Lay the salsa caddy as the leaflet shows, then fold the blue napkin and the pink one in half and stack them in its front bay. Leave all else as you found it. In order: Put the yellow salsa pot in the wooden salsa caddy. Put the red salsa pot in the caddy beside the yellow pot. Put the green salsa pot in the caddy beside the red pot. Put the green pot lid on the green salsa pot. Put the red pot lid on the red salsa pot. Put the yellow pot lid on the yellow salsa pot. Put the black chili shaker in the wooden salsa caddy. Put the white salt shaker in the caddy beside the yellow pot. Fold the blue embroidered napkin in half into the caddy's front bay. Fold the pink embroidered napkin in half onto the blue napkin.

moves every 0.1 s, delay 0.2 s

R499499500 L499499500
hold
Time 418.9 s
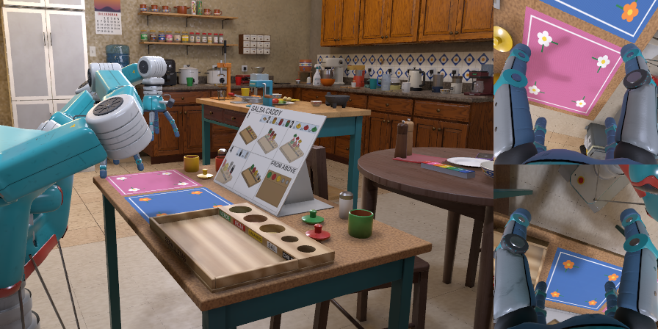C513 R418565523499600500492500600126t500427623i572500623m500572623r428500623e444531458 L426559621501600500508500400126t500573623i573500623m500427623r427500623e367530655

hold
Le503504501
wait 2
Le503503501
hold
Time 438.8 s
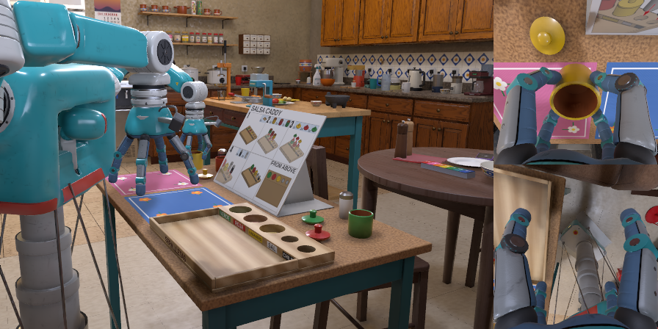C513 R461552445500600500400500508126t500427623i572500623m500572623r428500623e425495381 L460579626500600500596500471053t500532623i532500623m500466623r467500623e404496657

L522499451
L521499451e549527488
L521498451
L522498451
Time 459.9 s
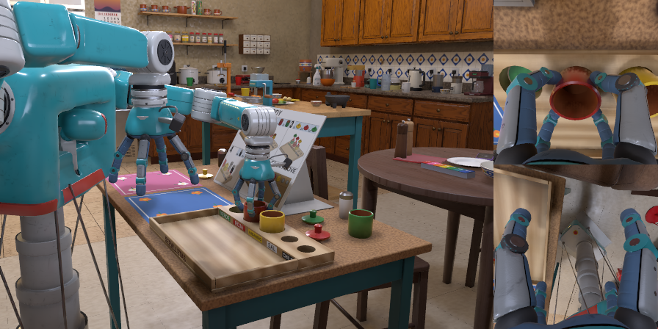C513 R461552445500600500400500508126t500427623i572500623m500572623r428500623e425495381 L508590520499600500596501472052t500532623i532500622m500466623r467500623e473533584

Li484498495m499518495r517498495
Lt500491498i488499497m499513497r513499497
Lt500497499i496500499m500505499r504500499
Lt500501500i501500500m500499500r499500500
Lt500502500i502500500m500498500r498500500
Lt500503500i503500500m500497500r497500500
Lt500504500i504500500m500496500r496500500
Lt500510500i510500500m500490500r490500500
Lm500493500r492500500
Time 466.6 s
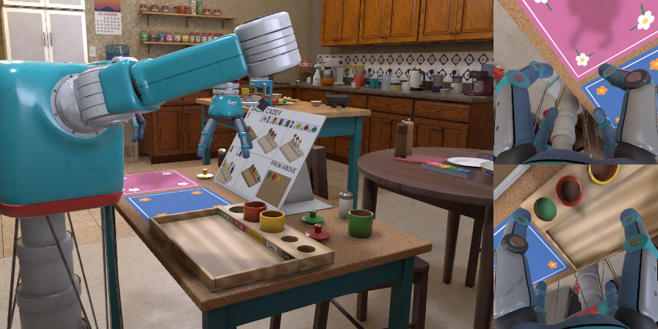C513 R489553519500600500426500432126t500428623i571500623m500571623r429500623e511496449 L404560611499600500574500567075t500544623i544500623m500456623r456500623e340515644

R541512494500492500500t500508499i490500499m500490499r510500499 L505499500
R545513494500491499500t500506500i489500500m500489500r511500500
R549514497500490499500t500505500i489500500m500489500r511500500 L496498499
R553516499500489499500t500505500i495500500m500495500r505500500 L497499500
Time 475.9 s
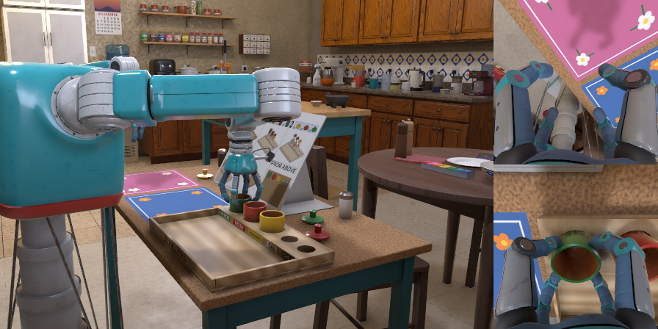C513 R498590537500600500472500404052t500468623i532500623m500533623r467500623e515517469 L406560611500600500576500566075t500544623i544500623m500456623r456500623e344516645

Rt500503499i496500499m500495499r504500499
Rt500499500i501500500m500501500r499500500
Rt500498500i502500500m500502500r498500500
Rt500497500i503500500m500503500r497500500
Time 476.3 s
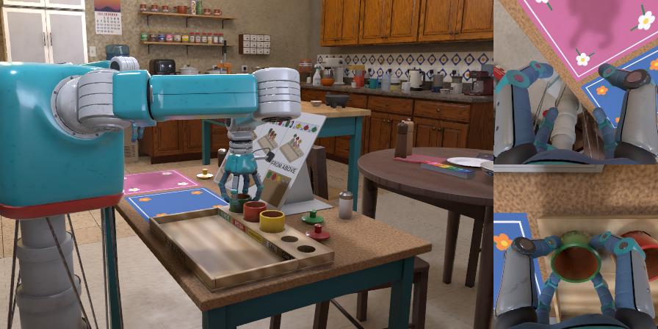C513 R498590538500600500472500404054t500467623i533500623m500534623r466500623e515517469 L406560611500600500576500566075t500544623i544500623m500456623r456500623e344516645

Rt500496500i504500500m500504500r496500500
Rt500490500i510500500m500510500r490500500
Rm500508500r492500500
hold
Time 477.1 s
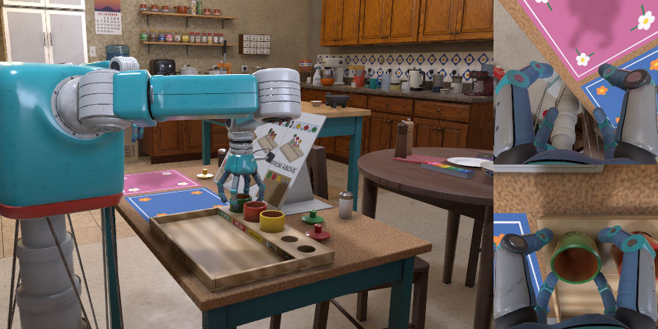C513 R498590537500600500472500404075t500456623i544500623m500544623r456500623e515517469 L407560611500600500576500566075t500544623i544500623m500456623r456500623e344516645

R500468500
R499460499
R500452499
R503449499e497474494
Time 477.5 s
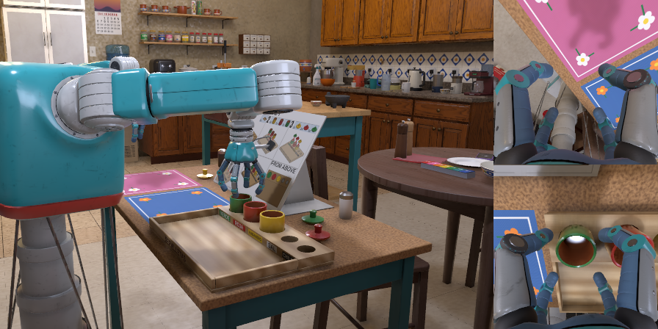C513 R498578538500600500472500404075t500456623i544500623m500545623r456500623e515511468 L407560611500600500576500566075t500544623i544500623m500456623r456500623e344516645

R518459498e497478492
R535473496
R547489494
R553497493
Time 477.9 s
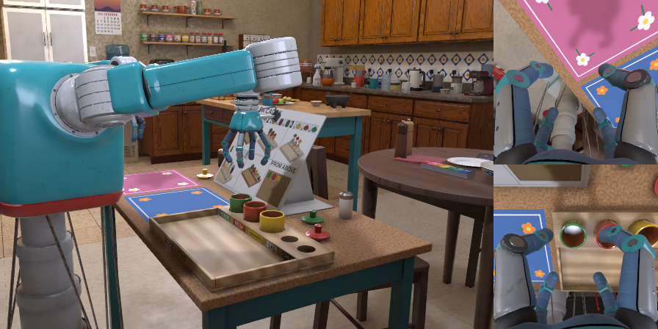C513 R505561537500600500472500404075t500456623i544500623m500545623r456500623e514503464 L406560611500600500576500566075t500544623i544500623m500456623r456500623e344515645

R554502493
R553503493
R553504494
R550508494
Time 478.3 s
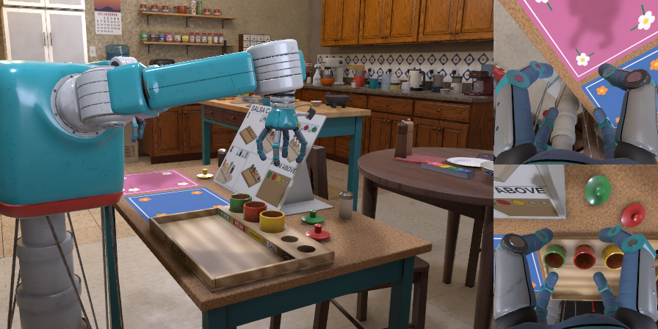C513 R528562534499600500472500404075t500456623i544500623m500545623r456500623e514505463 L406560611500600500576500566075t500544623i544500623m500456623r456500623e344515645

R537524495
R522538497
R509541498
R502535499
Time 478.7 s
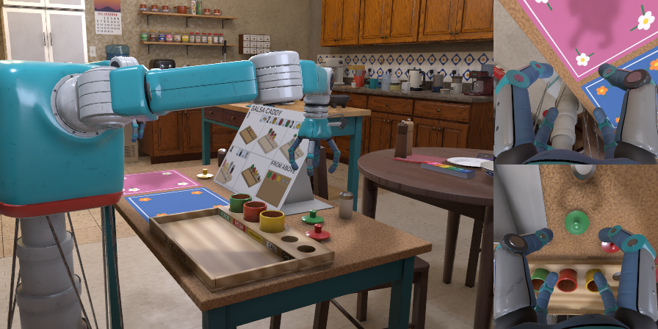C513 R545572533499600500472500404075t500456623i544500623m500545623r456500623e515512467 L407560611500600500576500566075t500544623i544500623m500456623r456500623e343515645

R499525499
R499516500
R499508500
hold
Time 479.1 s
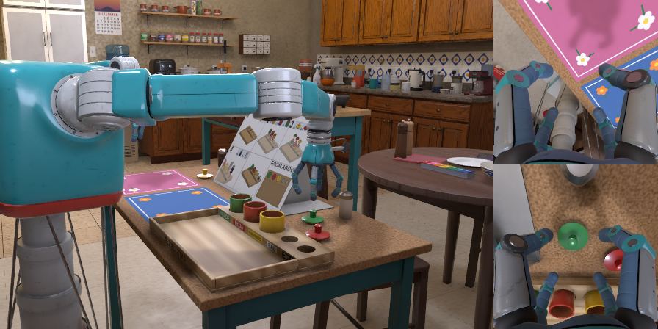C513 R545584533499600500472500404075t500456623i544500623m500545623r456500623e515518467 L407560611500600500576500566075t500544623i544500623m500456623r456500623e344515645

hold
hold
hold
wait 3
R499500499t500508500i492500500m500492500r508500500
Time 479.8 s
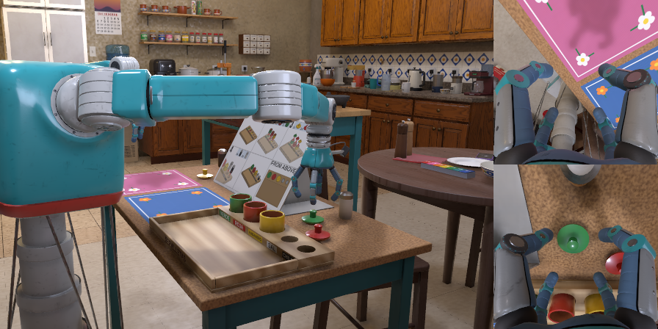C513 R545585533499600500472500404075t500456623i544500623m500545623r456500623e515518467 L407560611500600500576500566075t500544623i544500623m500456623r456500623e344515645

R498501500t500512500i488500500m500488500r512500500
R497502500t500512500i488500500m500488500r512500500
R497503501t500512500i488500500m500488500r512500500
R498502501t500502500i498500500m500497500r503500500
R498502500t500506498i492500498m500492498r509500498
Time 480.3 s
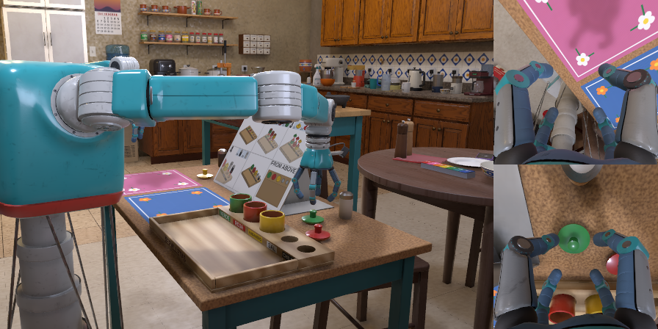C513 R545586533499600500472500404053t500468623i534500623m500534623r467500623e515519467 L407560611500600500576500566075t500544623i544500623m500456623r456500623e344515645

R499505500t500503500i495500500m500495500r504500500
R499510499t500505499i494500499m500494499r506500499
R499514499t500501501i500500501m500499501r501500501
R499516500t500502499i497500499m500496499r504500499
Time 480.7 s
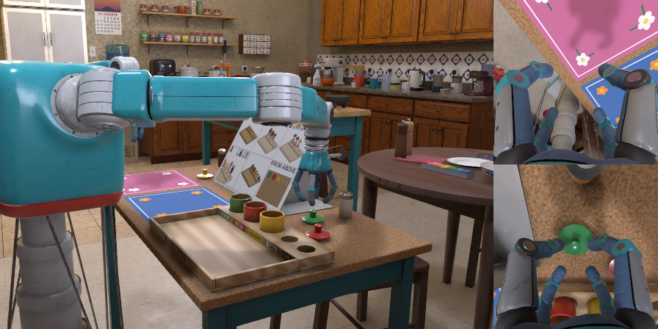C513 R544588533499600500472500404039t500474622i526500622m500526622r474500623e515520468 L406560611500600500576500566075t500544623i544500623m500456623r456500623e344515645

R500514500t500506498i490500497m500490497r510500497
R500510499t500499501i500500501m500501501r499500501
R500504499
Rr494500502
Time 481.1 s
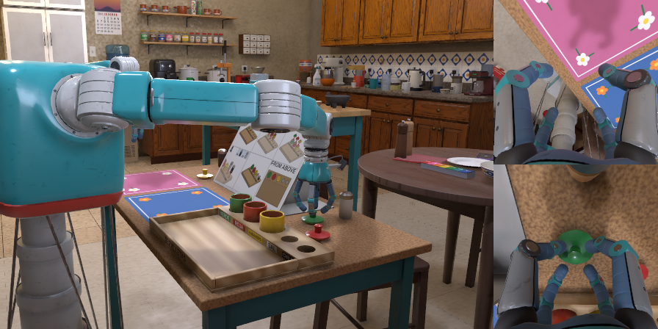C513 R544595533499600500472500404029t500478621i521500621m500520621r480500621e515523469 L407560611500600500576500566075t500544623i544500623m500456623r456500623e344515645

hold
Rm500501500
Rt500505500i495500500m500495500r505500500
Rt500506500
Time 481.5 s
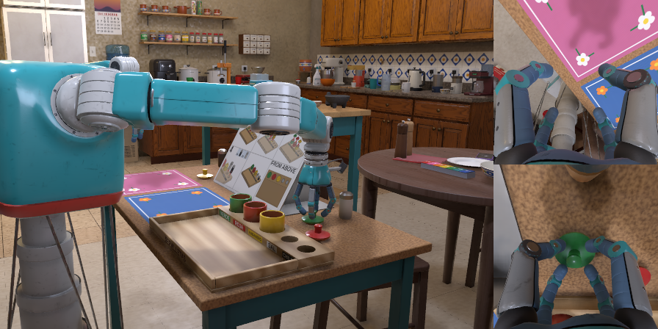C513 R544596533499600500472500404038t500474623i525500623m500525623r475500623e515524469 L407560611500600500576500566075t500544623i544500623m500456623r456500623e344515645

Rt500506500i494500500m500494500r506500500
Rt500506500i494500500m500494500r506500500
Rt500506500i494500500m500494500r506500500
Rt500506500i494500500m500494500r506500500
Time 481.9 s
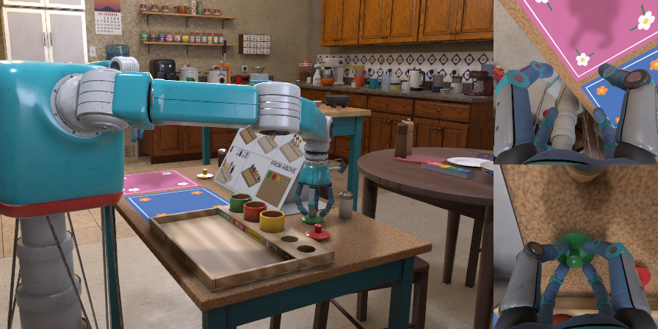C513 R544596533499600500472500404026t500480623i520500623m500520623r480500623e515524469 L407560611500600500576500566075t500544623i544500623m500456623r456500623e344515645

Rt500506500i494500500m500494500r506500500
Rt500501499i494500499m500494499
Rt500500499i494500499m500499499r501500499
Rt500506497i493500496m500493496r508500496
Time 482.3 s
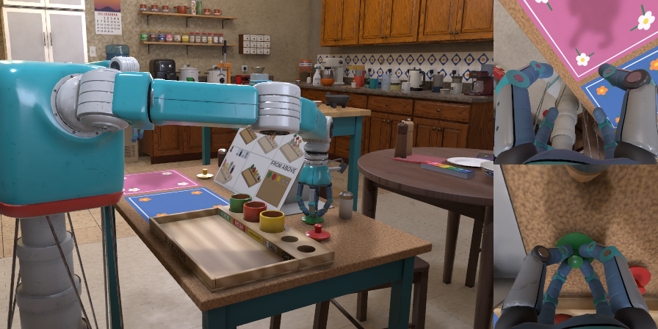C513 R544596533499600500472500404015t500486624i514500624m500515624r485500624e515524469 L407560611500600500576500566075t500544623i544500623m500456623r456500623e344515645

Rt500511495i489500493m500488493r514500492
Ri489500494m500487494r515500493
R499497500
R499491500r513500494
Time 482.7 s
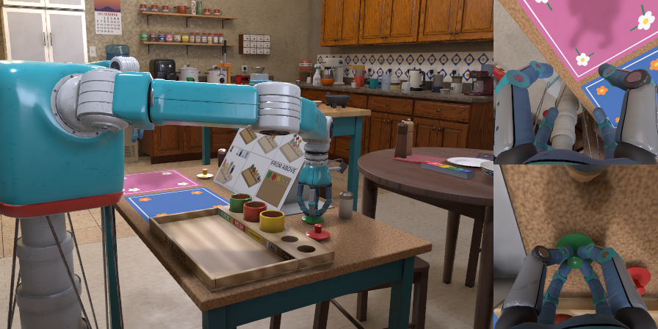C513 R544596533499600500472500404012t500488623i512500622m500513623r486500623e515524469 L407560611500600500576500566075t500544623i544500623m500456623r456500623e344515645

R499484500
R499474499
R498466499
R489462501
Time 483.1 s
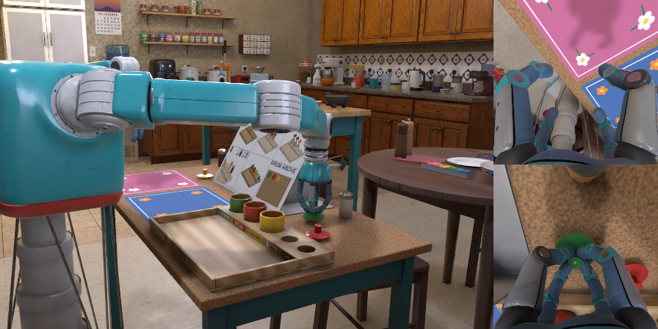C513 R544592533499600500472500404011t500488623i512500623m500513623r487500623e515521468 L407560611500600500576500566075t500544623i544500623m500456623r456500623e344515645

R478462502t500509496i488500494m500487493r514500493e500476492
R464471503t500510495i486500492m500485492r516500491e499480491
R455483503t500511494i485500491m500483491r517500490
R450492503
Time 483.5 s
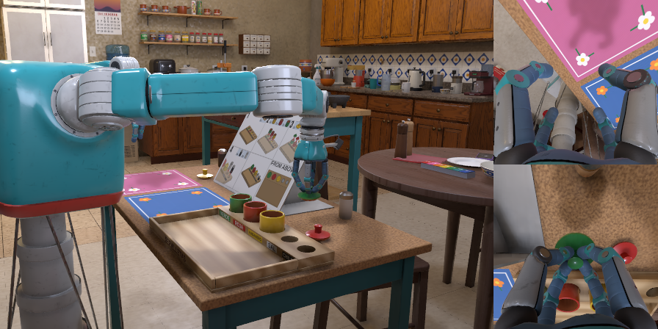C513 R538577534500600500472500404011t500488623i512500623m500513623r487500623e515512464 L407560611500600500576500566075t500544623i544500623m500456623r456500623e344515645

R450496504i485500492
R450498505
R450499504
R456500503
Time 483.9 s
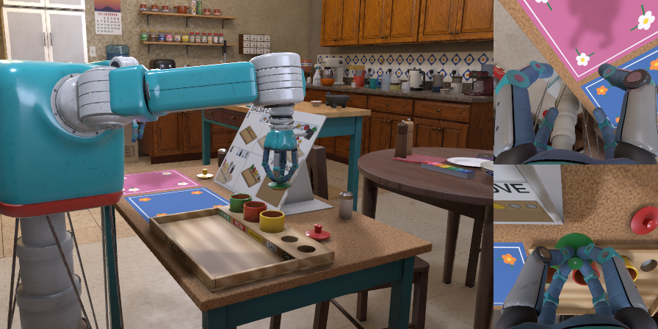C513 R517574535500600500472500404011t500488623i511500622m500512623r487500623e515510463 L407560611500600500576500566075t500544623i544500623m500456623r456500623e344515645

R465501503
R475503502
R484503501
R492502500500500501500
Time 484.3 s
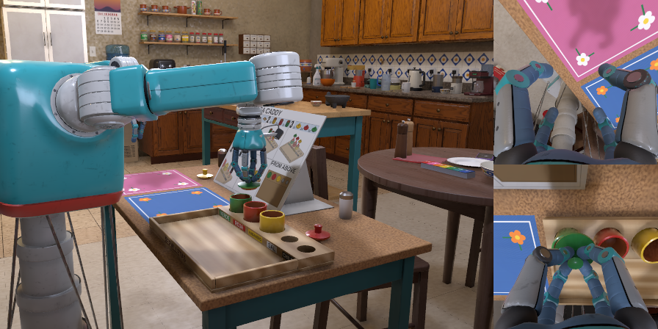C513 R500575537501600500472500404011t500488623i511500622m500512623r487500623e515510466 L407560611500600500576500566075t500544623i544500623m500456623r456500623e344515645

hold
hold
hold
R501501500500500501500
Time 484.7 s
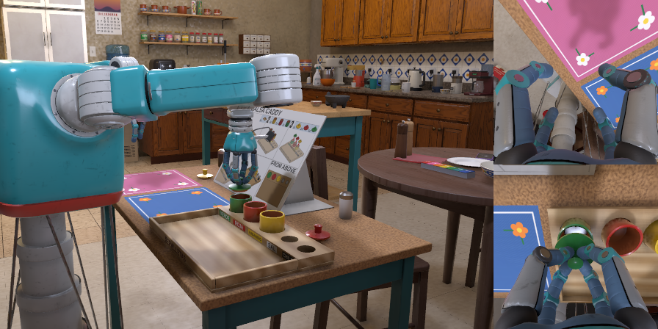C513 R497576537500600500472500404011t500488623i511500622m500512623r487500623e515511467 L407560611500600500576500566075t500544623i544500623m500456623r456500623e344515645

R502504500499500503500
R502505501499500504500
R502506501500500503500
R501506500500500502500
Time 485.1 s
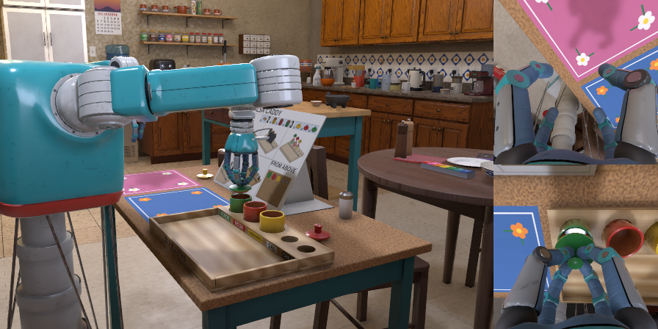C513 R498578537497600499472498404011t500488623i511500622m500512623r487500623e515512467 L407560611500600500576500566075t500544623i544500623m500456623r456500623e344515645

R500506499
R500506500
R500505500
hold
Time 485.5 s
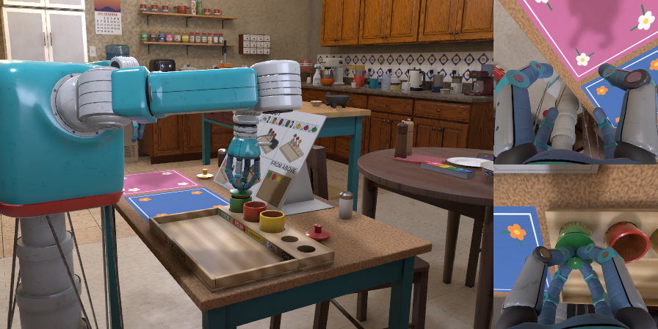C513 R498581537494600499472497404011t500488623i511500622m500512623r487500623e515514468 L407560611500600500576500566075t500544623i544500623m500456623r456500623e344515645

R499500499
hold
hold
Rt500508496i489499494m499488493r513499493
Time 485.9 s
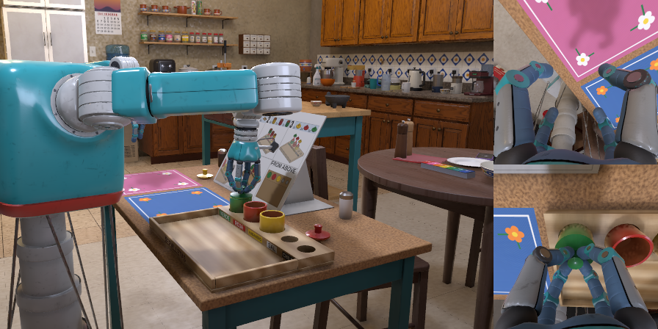C513 R498582537494600499472497404011t500488623i511500622m500512623r487500623e515515468 L407560611500600500576500566075t500544623i544500623m500456623r456500623e344515645

Rt500503499i496500498m500496498r505500498
Rt500499500i501500500m500501500r499500500
Rt500498500i502500500m500502500r498500500
Rt500497500i503500500m500503500r497500500
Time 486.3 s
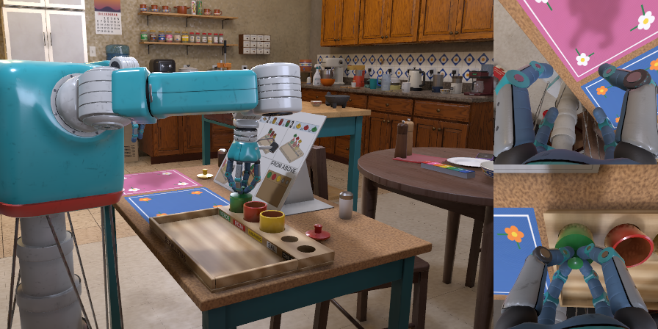C513 R498582537494600499472497404012t500488623i512500623m500513623r486500623e515515468 L407560611500600500576500566075t500544623i544500623m500456623r456500623e344515645

Rt500496500i504500500m500504500r496500500
Rt500488500i512500500m500511500r489500500
Rt500487500i513500500m500512500r488500500
Ri511500500m500510500
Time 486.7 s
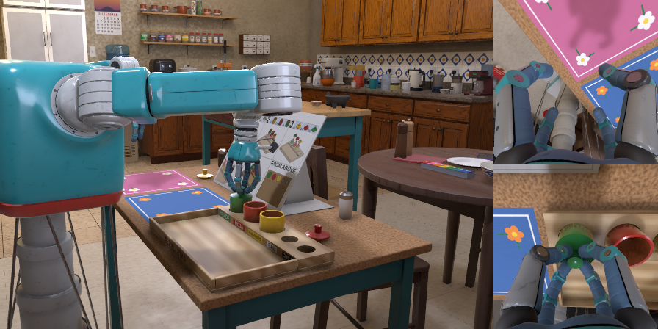C513 R498582537494600499472497404020t500483623i516500623m500517623r482500624e515515468 L407560611500600500576500566075t500544623i544500623m500456623r456500623e344515645

hold
hold
hold
R500497500
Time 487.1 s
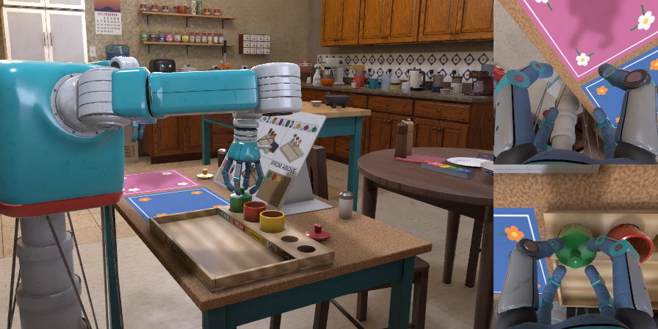C513 R498582537494600499472497404043t500472623i528500623m500528623r472500624e515515468 L407560611500600500576500566075t500544623i544500623m500456623r456500623e344515645

R499490500
R501483498
R508481493e499486491
R518483486500500499500e499487485
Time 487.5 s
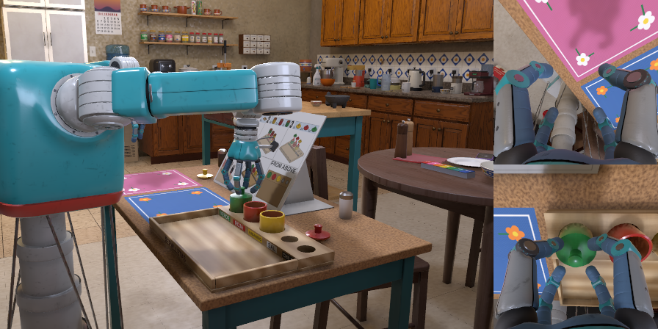C513 R498580538494600499472497404044t500471623i528500623m500529623r471500624e515513467 L407560611500600500576500566075t500544623i544500623m500456623r456500623e344515645

R528490479
R536497473500500499500
R539501471500499498500
R539503471
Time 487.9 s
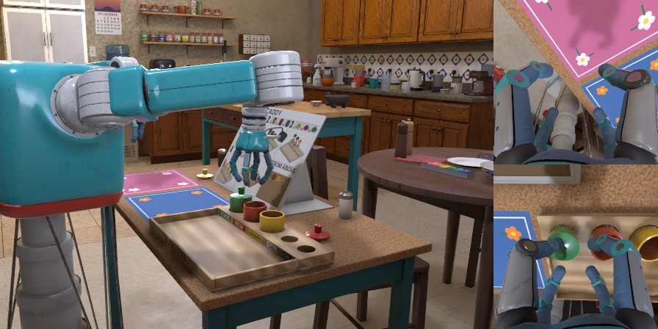C513 R508575531495600499472498404044t500471623i528500623m500529623r471500624e515509458 L407560611500600500576500566075t500544623i544500623m500456623r456500623e344515645

R539504471500500498500
R540504471500500498500
R539505471500500497500
R537506472
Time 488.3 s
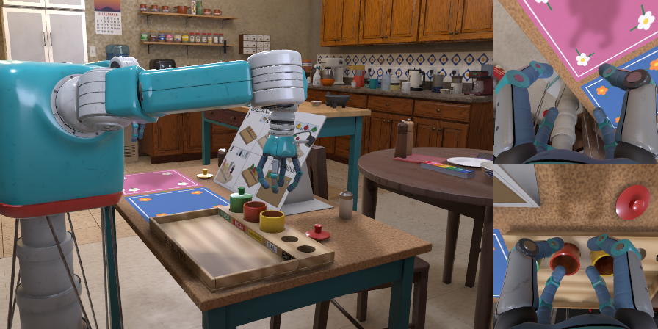C513 R525576519497600499472498404044t500471623i528500623m500529623r471500624e513510447 L407560611500600500576500566075t500544623i544500623m500456623r456500623e344515645

R532509476500500498500
R525511482
R515512488500500499500
R507510494
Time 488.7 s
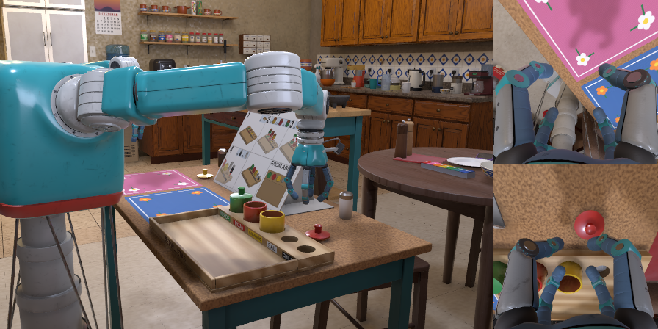C513 R540580508499600500472499404044t500471623i528500623m500529623r471500624e512512442 L407560611500600500576500566075t500544623i544500623m500456623r456500623e344515645

R502506498
hold
R499499500
hold
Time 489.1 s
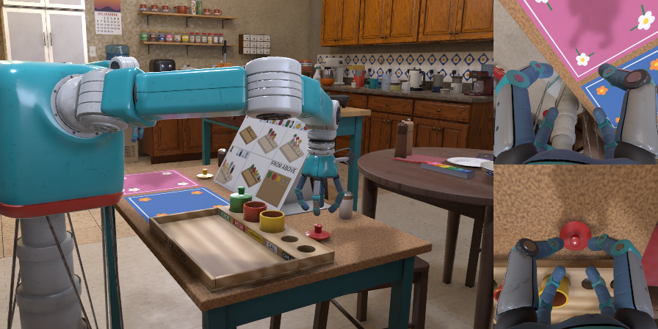C513 R543584506500600500472500404044t500471623i528500623m500529623r471500624e512513442 L407560611500600500576500566075t500544623i544500623m500456623r456500623e344515645

Rt500503500i497500501m500497500r503500500
R500503500t500504499i495500499m500494499r507500498
R500508500t500502500i498500500m500498500r503500500
R500513500r501500500e501503504
R500515499
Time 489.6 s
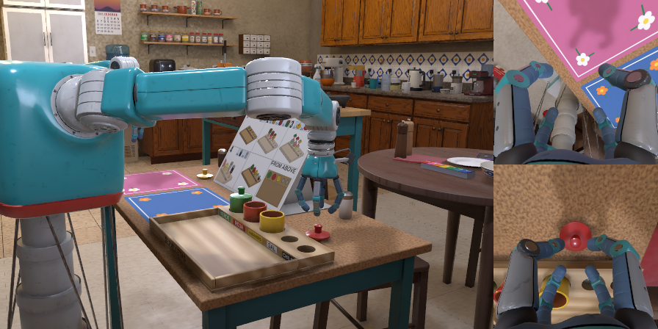C513 R543586506500600500472500404037t500474623i525500623m500525623r475500623e513514442 L406560611500600500576500566075t500544623i544500623m500456623r456500623e344515645

R500515499
R499515499
R499512500
R499508500
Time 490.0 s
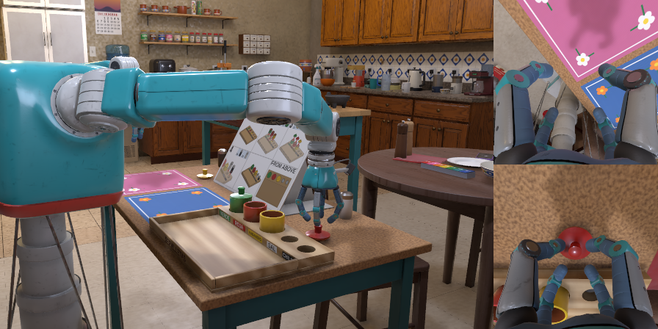C513 R544593506500600500472500404038t500474623i526500623m500526623r475500623e513516444 L407560611500600500576500566075t500544623i544500623m500456623r456500623e344515645

hold
R500500499
hold
hold
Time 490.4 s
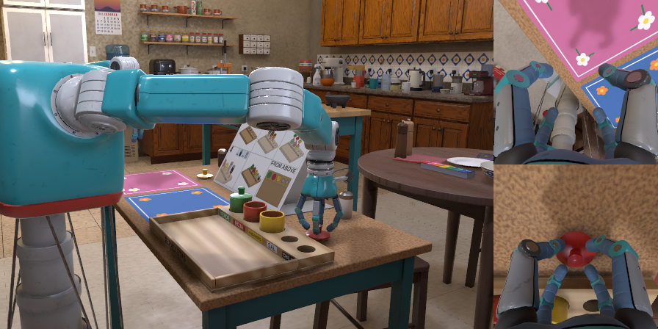C513 R543596506500600500472500404038t500474623i526500623m500526623r475500623e513518444 L407560611500600500576500566075t500544623i544500623m500456623r456500623e344515645

Rt500504500i496500500m500496500r504500500
Rt500505500m500495500r505500500
Rt500505500i495500500m500495500r505500500
Rt500505500i495500500m500495500r505500500
Rt500505500i495500500m500495500r505500500
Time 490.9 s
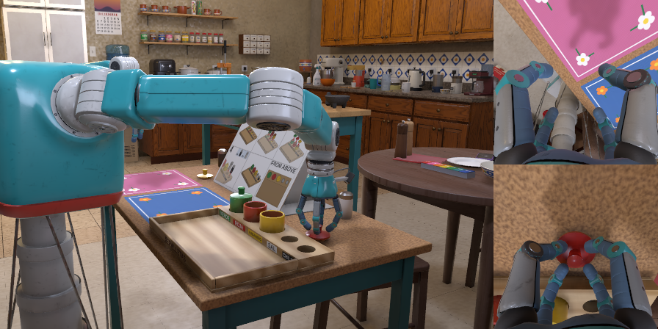C513 R544596506500600500472500404030t500478623i522500623m500522623r479500623e513518444 L407560611500600500576500566075t500544623i544500623m500456623r456500623e344515645

Rt500505500i495500500m500495500r505500500
Rt500505500i495500500m500495500r506500500
Rt500505500i495500500m500495500r506500500
Rt500505500i495500500m500495500r506500500
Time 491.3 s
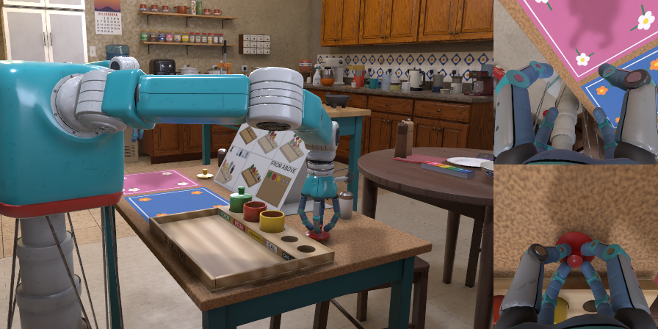C513 R544596506500600500472500404019t500484623i517500623m500517623r484500624e513518444 L407560611500600500576500566075t500544623i544500623m500456623r456500623e344515645

Rt500500499i497500500m500499500r501500500
Rt500505497i493500496m500493496r508500495
Rt500509495i487500493m500487493r514500492
R499497500t500511495i486500492m500485492r516500491
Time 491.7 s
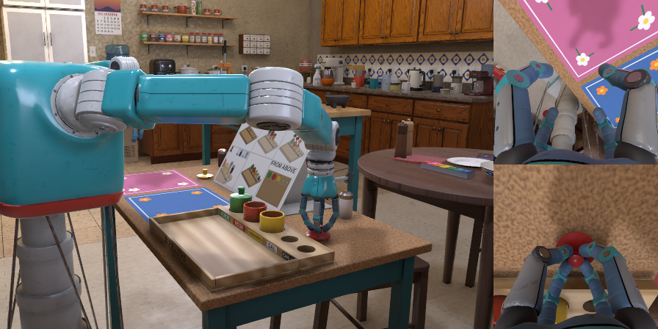C513 R544596506500600500472500404015t500486623i514500624m500515624r486500624e513517444 L407560611500600500576500566075t500544623i544500623m500456623r456500623e344515645

R499491500t500508496i490500494m500489494r512500494
R500483500i490500495m500490495
R500473499
R497465500
